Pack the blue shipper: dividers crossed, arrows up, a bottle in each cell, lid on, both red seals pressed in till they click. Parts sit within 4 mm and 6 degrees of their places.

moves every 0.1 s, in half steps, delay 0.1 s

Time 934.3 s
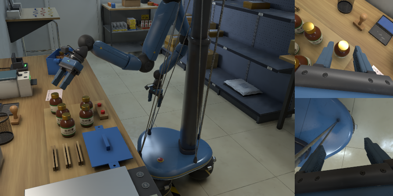C527 R519739696490599496435496575094e569613699 L407624513454568443423500563048e500616577

L482528478
L489518488
L497508495
hold
hold
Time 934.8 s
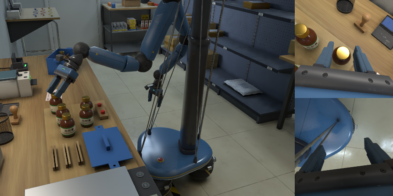C527 R519739696490599496435496575094e569613699 L402631508454568443423500563048e498615575

L500500500500500500469
hold
hold
hold
hold
hold
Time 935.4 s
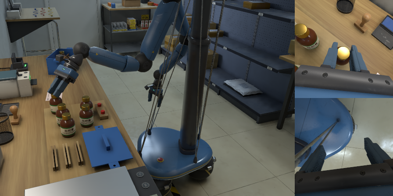C527 R519739696490599496435496575094e569613699 L403631508454568443423500563031e498615575

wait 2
L500484500
L500464500
L500430500
L501404504
L497382517500502500500
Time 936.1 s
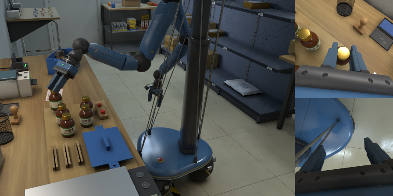C527 R519739696490599497435496575094e569613699 L403623508454568443423500563031e496614574

L495380535500506500500
L490404566498514501500
L485438594498518501500
L482464617500522500500
L480478636500526500500
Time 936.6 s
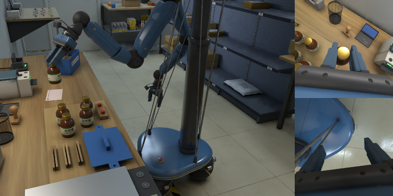C527 R519739696490599497435496575094e569613699 L400597522449568447428500570031e487609574

L478486644500528500500
L478490644500528500500
L480492643501528502500
L481494645501528502500
L481496645500528500500
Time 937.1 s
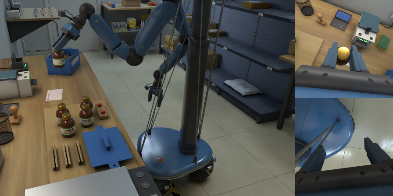C527 R519739696490599497435496575094e569613699 L395593560437568462448500585031e487611587

L480498643500530500500
L480500646500530500500
L481502645500528500500
L483506643501528502500
L482508642501528502500
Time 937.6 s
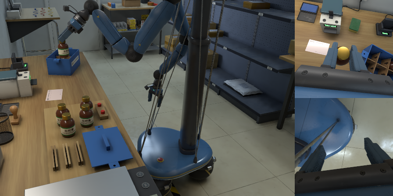C527 R519739696490599497435496575094e569613699 L389593599430568479472501596031e486610600

L482512642500528500500
L483512643500528500500
L483514643500528500500
L483516641502528499500
L486514627503524501500
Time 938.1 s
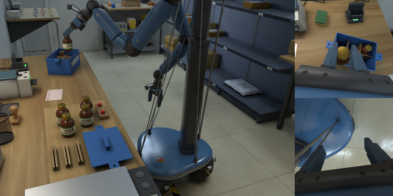C527 R519739696490599497435496575094e569613699 L384597638427568498498501600031e484606613

L488512608501522502500
L493510581500518500500
L495506552500512500500
L496502529
L497500514501502502500
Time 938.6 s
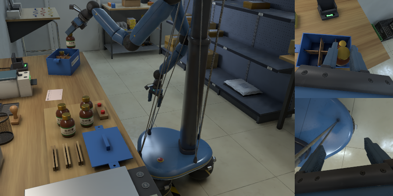C527 R519739696490599496435496575094e569613699 L381601664428568511516500599031e482601621

L501500504
hold
hold
L500498500
L500500500
L500510500
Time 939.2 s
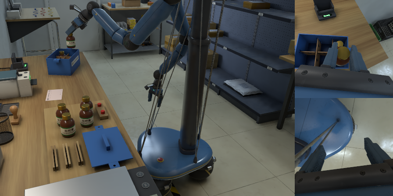C527 R519739696490599496435496575094e569613699 L380601666428568512517500599031e482601622

L502524499
L502536499
L502544499
L500556500
L500568500
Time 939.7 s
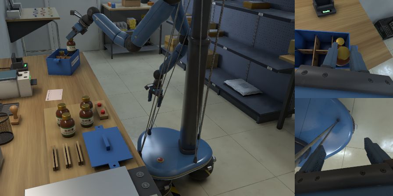C527 R519739696490599496435496575094e569613699 L380611666428568512517500599031e484603620

L502574499
L502574499
L502556499
L503538501
L501522502
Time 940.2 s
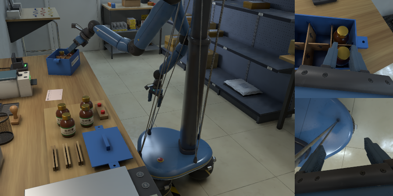C527 R519739696490599496435496575094e569613699 L380629666427568512517500599031e489607618

L502516499500502500510
L502506499500502500505
hold
hold
hold
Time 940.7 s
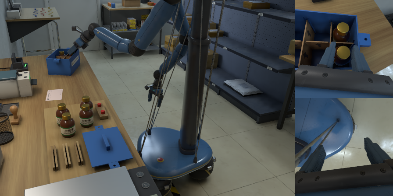C527 R519739696490599496435496575094e569613699 L380632666428568513518500598036e489608617

L500500500
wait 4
L500484500
L500464500500498500512
L502440496
L505428487500496500500
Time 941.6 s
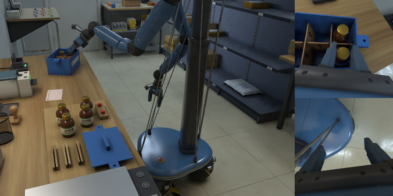C527 R519739696490599496435496575094e569613699 L380628666428568513517500599036e489607617

L513440459500490500500
L523464428499484503500
L536480397499476503500
L544486374499470503500
L547488365501468504500
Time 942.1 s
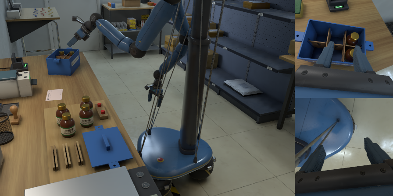C527 R519739696490599496435496575094e569613699 L386615651426567504505500600048e492610613

L549492364499466503500
L549494364498466501500
L549494364498466501500
L551496363498466501500
L552498361498466501500
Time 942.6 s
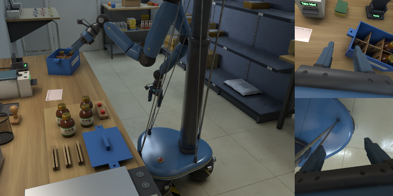C527 R519739696490599496435496575094e569613699 L399613615426565481475500597048e505618601

L552500361498466501500
L552502361500466500500
L552506364499466498500
L552508364499466498500
L552512364499466498500
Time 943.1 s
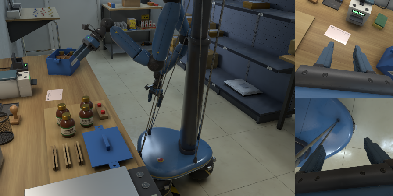C527 R519739696490599496435496575094e569613699 L414613577435565460447500585048e516621593

L554514365499466498500
L554516365500466500500
L554516365502466499500
L556518366501466497500
L553520370501466497500
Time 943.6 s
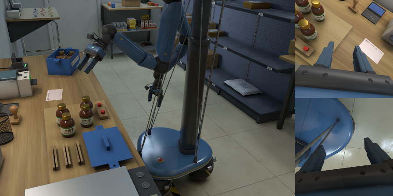C527 R519739696490599496435496575094e569613699 L429616541452566443423499564048e522622589

L547520382502470499500
L541516401503474498500
L529512429501482497500
L516508457499490498500
L508502480500494500500
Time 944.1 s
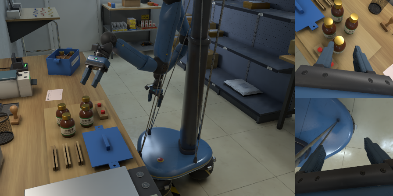C527 R519739696490599496435496575094e569613699 L441621512468568434410500543048e520621584

hold
hold
hold
hold
L495512489
L490526478
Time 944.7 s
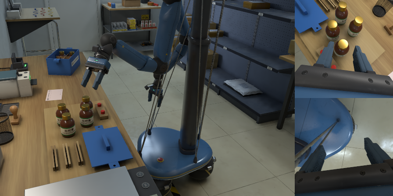C527 R519739696490599496435496575094e569613699 L442621510470568433409500541048e519621584

L487534470
L487536468
L489528474
L493516483
L497506492
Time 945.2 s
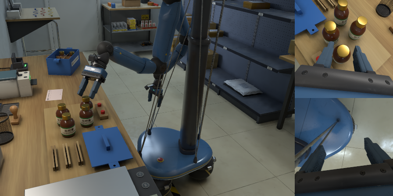C527 R519739696490599497435496575094e569613699 L438630502470568433409500541048e517621582

hold
hold
L500500500500500500470
hold
hold
hold
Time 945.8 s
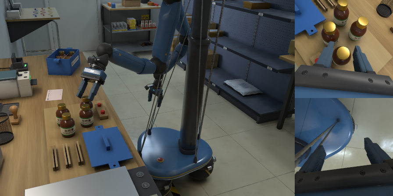C527 R519739696490599496435496575094e569613699 L438631501470568433409500541044e517621581

hold
hold
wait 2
L500484500
L500466500
L500440500
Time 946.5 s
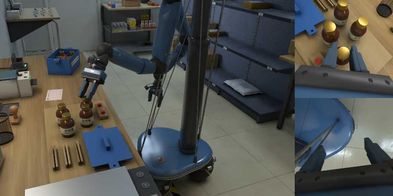C527 R519739696490599497435496575094e569613699 L438630501470568433409500541031e517621581

L499414503
L494390512500504500500
L488382525500506500500
L477400548498510501500
L465428573498516501500
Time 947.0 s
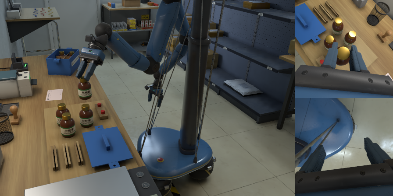C527 R519739696490599497435496575094e569613699 L437606504469569434410500543031e506618575

L455456597500524500500
L446474615500528500500
L442486623500528500500
L442488623500528500500
L442490623500530500500
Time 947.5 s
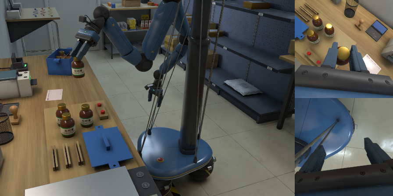C527 R519739696490599497435496575094e569613699 L424594531455568442421500561031e499616580

L443490625500530500500
L443492628500530500500
L441494626500530500500
L443498625500530500500
L443500628500530500500
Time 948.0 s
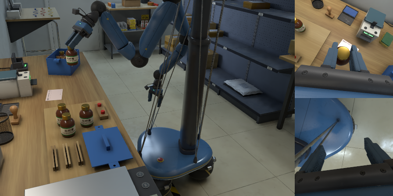C527 R519739696490599497435496575094e569613699 L408592564442568456440501580031e493614590

L443502628501530502500
L444502626501530502500
L445506628500530500500
L445508628500530500500
L445512628501530502500
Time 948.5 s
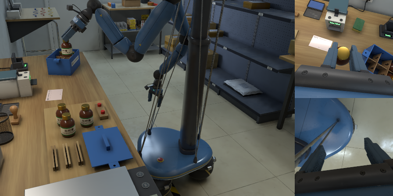C527 R519739696490599497435496575094e569613699 L393593599432568474464501593031e487610601

L446512625501530502500
L446512625500530500500
L448514624500528500500
L454514612500526500500
L462510592501522502500
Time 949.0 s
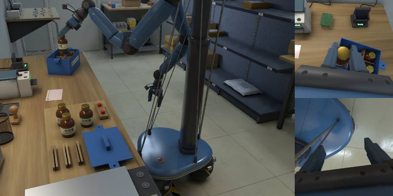C527 R519739696490599497435496575094e569613699 L378596633427568493491501600031e480603612

L474508567501516502500
L484506543500510500500
L492502523500506500500
L496500512
hold
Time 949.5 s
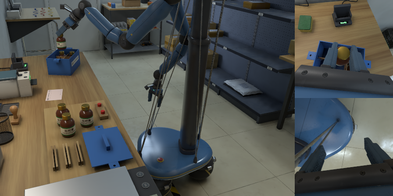C527 R519739696490599496435496575094e569613699 L371599649427568502504501600031e476599617

hold
hold
L486506500
L471514501502502499500
L467522501
